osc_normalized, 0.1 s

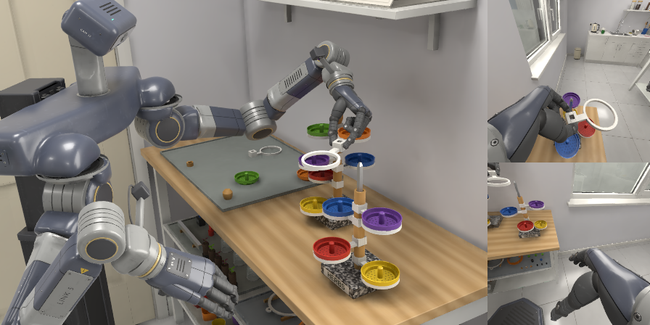R 322 -291 1072, -13 47 -87, 99 12 -8, 96, tips 15 -12 123, 21 106 124, 4 106 125, -13 107 122, -28 104 102. L 535 161 1183, -30 -54 -79, -88 48 1, 10, tips 15 -29 124, 15 -62 126, 7 -45 63, -10 -42 56, -22 -41 51. Base. Camera 616 -1055 1631, -23 90 -37, 97 22 -7

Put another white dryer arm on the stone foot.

[0.000, 0.000, 0.000, 0.000, 0.000, 0.000, -1.00, 0.000, 0.000, 0.000, 0.000, 0.000, 0.000, 0.000, 0.000, 0.000, 0.000, 0.000, 0.000, 0.000, 0.000, 0.000, 0.054, -0.060, 0.002, -0.001, -0.003, -0.120, 1.00, 0.000, 0.000, 0.000, 0.000, 0.000, 0.000, 0.000, 0.000, 0.000, 0.000, 0.000, 0.000, 0.000, 0.000, 0.000, 0.000, 0.000, 0.000]
